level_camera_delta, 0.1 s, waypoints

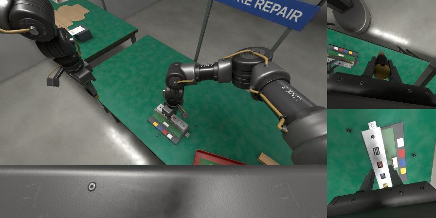R 46 668 344, 0 100 0, -67 0 -74, 40. L -301 454 354, 0 100 -1, -80 0 60, 32. Base. Head 0 60. Camera 1528, 0 87 50, 100 0 0

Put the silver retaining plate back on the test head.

R500505499500501500490 L500500500500502500468 B500500500 E503499
